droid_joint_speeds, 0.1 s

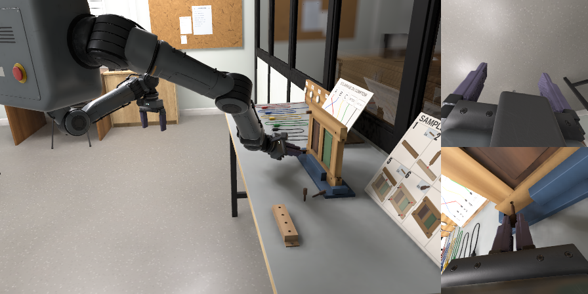R joints 57 40 -104 55 7 -52 -23, 683 -502 41, 71 -59 -38, -68 -45 -58, 12. L joints 23 -9 -9 87 -14 -111 25, 533 102 112, 0 0 -100, 0 -100 0, 94. Torso joints 496. Base. Camera -568 -884 578, 80 47 -37, 50 -87 -4

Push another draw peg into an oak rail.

[0.00, -0.01, 0.01, -0.04, -0.01, 0.03, 0.00, 1.00, 0.00, 0.00, 0.00, 0.00, 0.00, 0.00, 0.00, 0.00, 0.000, 0.000, 0.000, 0.00]
